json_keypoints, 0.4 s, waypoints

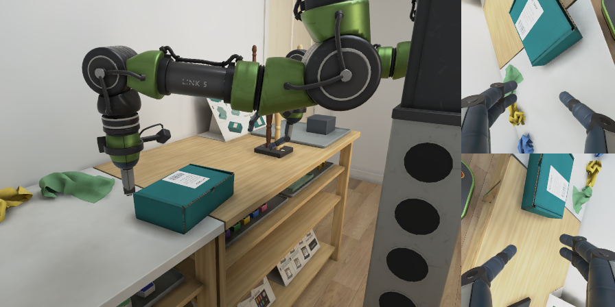R 329 -137 176, 59 32 -74, 65 35 67, 67, tips 0 -43 146, 12 41 146, -12 41 146. L 392 302 188, 57 -36 -74, -63 39 -67, 65, tips 0 42 145, 12 -40 147, -12 -41 147. Base. Camera -152 657 436, 57 -75 -32, -80 -60 -1
{"right": {"points": [258.5, -175.0, 264.7, 300.8, -151.9, 146.5, 357.5, -121.3, 204.7], "thumb": [0.0, -42.6, 145.8], "index": [11.5, 41.4, 146.4], "middle": [-11.5, 41.2, 146.4]}, "left": {"points": [323.6, 345.1, 277.2, 365.4, 319.1, 159.7, 419.1, 285.8, 217.2], "thumb": [0.0, 42.0, 145.0], "index": [11.5, -40.5, 146.5], "middle": [-11.5, -40.6, 146.7]}, "base": [0.0, 0.0, 0.000]}

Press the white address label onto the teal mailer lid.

{"done": true}
